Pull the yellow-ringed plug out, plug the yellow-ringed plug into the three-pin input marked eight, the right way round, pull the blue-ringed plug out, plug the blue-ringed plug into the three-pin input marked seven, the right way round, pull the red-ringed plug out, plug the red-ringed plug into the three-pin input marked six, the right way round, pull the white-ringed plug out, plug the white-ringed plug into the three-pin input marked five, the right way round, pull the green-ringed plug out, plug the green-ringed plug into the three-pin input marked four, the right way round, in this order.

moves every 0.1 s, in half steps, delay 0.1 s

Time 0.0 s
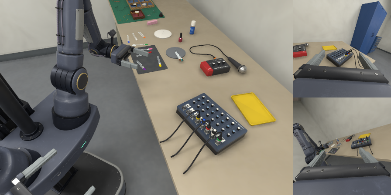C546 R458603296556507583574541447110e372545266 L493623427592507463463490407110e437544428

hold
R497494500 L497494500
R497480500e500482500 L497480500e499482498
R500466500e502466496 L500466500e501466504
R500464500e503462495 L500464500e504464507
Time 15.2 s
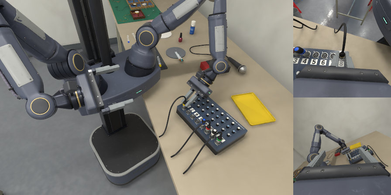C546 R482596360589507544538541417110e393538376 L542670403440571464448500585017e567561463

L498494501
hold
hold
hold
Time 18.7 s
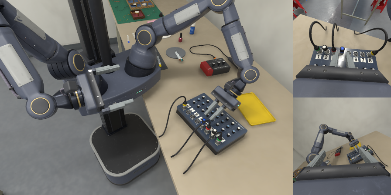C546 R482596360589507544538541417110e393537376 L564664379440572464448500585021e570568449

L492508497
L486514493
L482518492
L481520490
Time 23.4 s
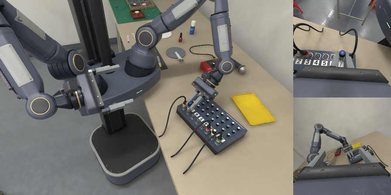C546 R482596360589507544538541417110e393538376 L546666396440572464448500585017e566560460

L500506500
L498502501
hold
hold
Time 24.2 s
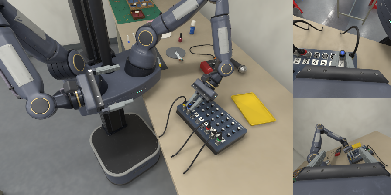C546 R482596360589507544538541417110e393538376 L546669396440571464448500585017e568562459

L498518501
L498518501
L498512501
hold
L498506501
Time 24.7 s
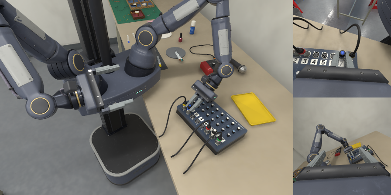C546 R482596360589507544538541417110e393538376 L546670396440571463448500585017e569564459

L498502501
L498498501
L498494501
hold
hold
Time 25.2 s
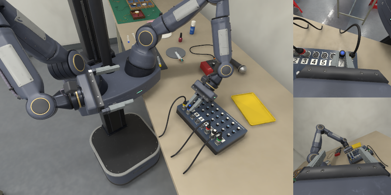C546 R483596360589507544538541417110e393538377 L546670396440572464448500585017e568563459

hold
L498496501500500500510
L498496501500500500504
hold
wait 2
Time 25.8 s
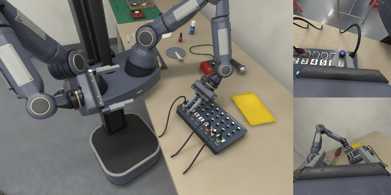C546 R482596360589507544538541417110e393538377 L546670396441572464448500585020e568563458

hold
hold
hold
L507492505
L515482511
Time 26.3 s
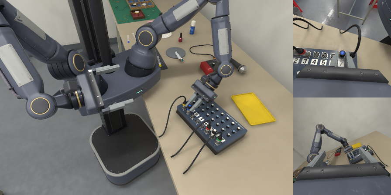C546 R482596360589507544538541417110e393538376 L546670396440572464448500585021e568562459

L521470516
L528464518e488482523
L532464512
L531470500
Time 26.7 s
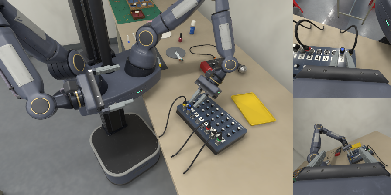C546 R482596360589507544538541417110e393538376 L552663399441572464448500585021e565558463

L530484477
L533494453
L537500439
L539498432
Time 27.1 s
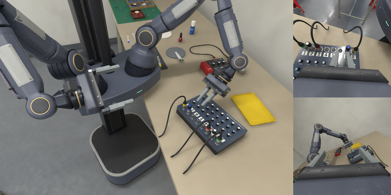C546 R482596360589507544538541417110e393538376 L560660392440572464448499585021e567562458

L537500429
L534504432
L524506445
L515508459
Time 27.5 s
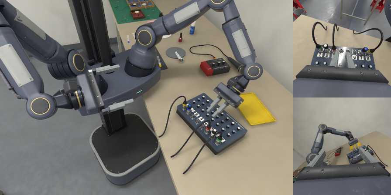C546 R482596360589507544538541417110e393537376 L568661377440572464448499585021e571569447

L503510476
L494510490
L492506497
L493504498
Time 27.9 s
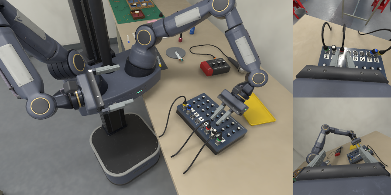C546 R482596360589507544538541417110e393537376 L569663372440572464448499585021e571571445

hold
hold
hold
L496502501
L490508498
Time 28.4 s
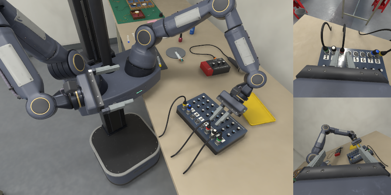C546 R482596360589507544538541417110e393537376 L568664372441572464448500585021e571572444

L486514493
L484518490
L481520490
L482518492
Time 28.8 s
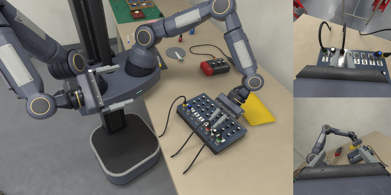C546 R482596360589507544538541417110e393537376 L565668370440572464448500585021e572574442

L486512496
L490506498
hold
hold
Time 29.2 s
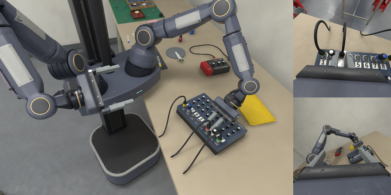C546 R482596360589507544538541417110e393537376 L563670369441572464448500585021e572575441

L501498502500500500479
hold
L498500501
hold
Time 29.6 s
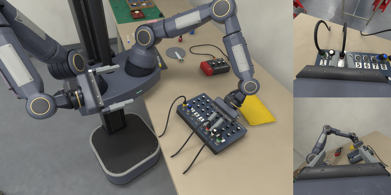C546 R482596360589507544538541417110e393537376 L563670369440572464448500585021e572575441

hold
L498498501
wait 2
L500494503
L500490503498500501500
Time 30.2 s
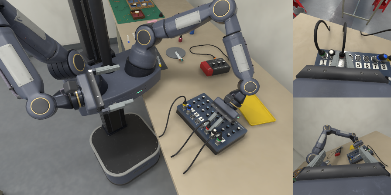C546 R482596360589507544538541417110e393538376 L563670369440572464448500585017e572575441

L500482503
L500474503
L500478503
hold
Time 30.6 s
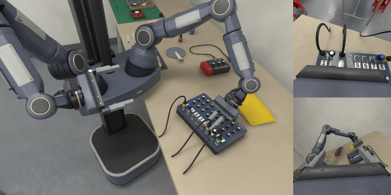C546 R482596360589507544538541417110e393537377 L563667369440571463448500585017e571573442

hold
hold
L498492501
L500484503
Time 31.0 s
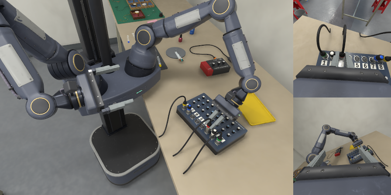C546 R482596360589507544538541417110e393537376 L563667369440571464448500585017e571573442

L494478508
L489480518
L477488535
L468496551
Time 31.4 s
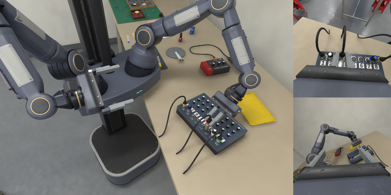C546 R482596360589507544538541417110e393537376 L560663373440571464448500585017e570568446

L463500561e492474543
L461500565502502499500e491474545
L464502557
L472506545500500500500
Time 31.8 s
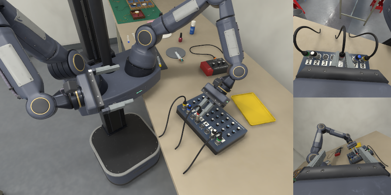C546 R482596360589507544538541417110e393538376 L553663386441572464448500586017e567563455

L484508527
L494506511
L497504503
L498504501
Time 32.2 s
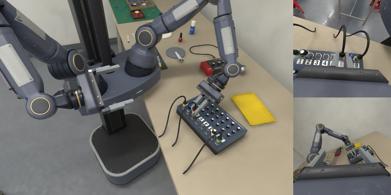C546 R482596360589507544538541417110e393538376 L550665389441572464448500585017e567562457

hold
hold
hold
L498502501
L498506501
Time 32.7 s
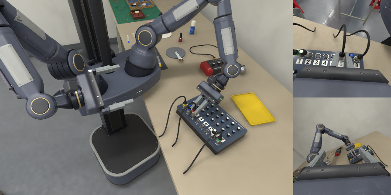C546 R482596360589507544538541417110e393538376 L550666389441572464448500585017e568563456

L498508501
L498508501
hold
hold
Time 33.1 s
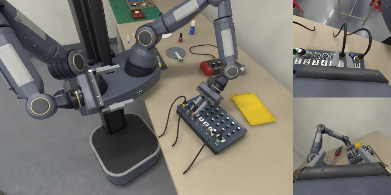C546 R482596360589507544538541417110e393538376 L550668389440572464448500585017e569564456

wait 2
L498506501
L498514501
L498518501
L498518501
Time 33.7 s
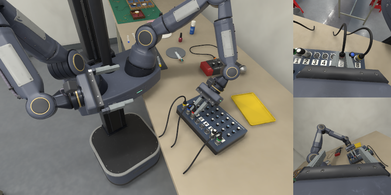C546 R482596360589507544538541417110e393538376 L550669389440572464448500585017e569565455

L498518501
L498518501
L498512501
hold
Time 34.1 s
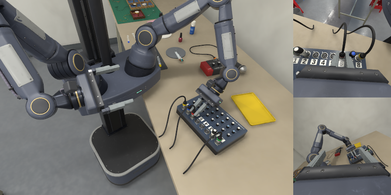C546 R482596360589507544538541417110e393538376 L550671389440571464448500585017e570566455

L498506501
L498500501
L498496501
L498494501
hold
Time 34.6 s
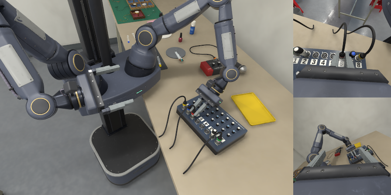C546 R483596359589507544538541417110e393538376 L550671389440572464448500585017e570566455

hold
hold
L498496501500500500510
L498496501500500500504
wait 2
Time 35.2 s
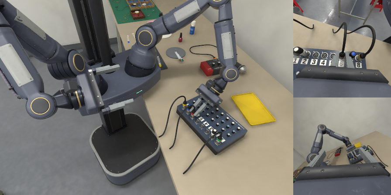C546 R482596360589507544538541417110e393537376 L550670389441572464448500585021e570565455

hold
hold
hold
L507492505
